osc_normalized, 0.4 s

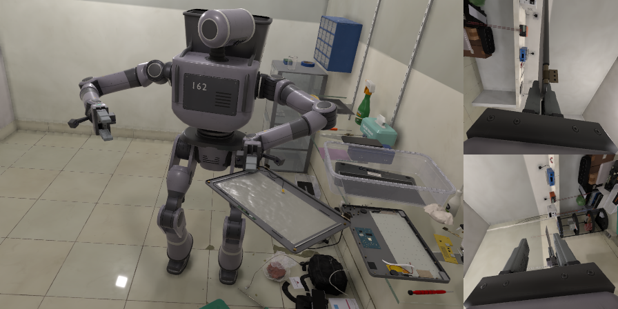R 523 -254 170, 79 61 4, 2 4 -100, 50. L 654 224 170, 100 7 7, -6 -6 100, 10. Camera 1502 262 645, -89 -10 -45, -16 98 9

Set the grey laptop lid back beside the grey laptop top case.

[0.000, 0.000, 0.000, 0.000, 0.000, 0.000, -0.06, 0.049, 0.423, -0.069, -0.006, 0.011, 0.451, 1.00]
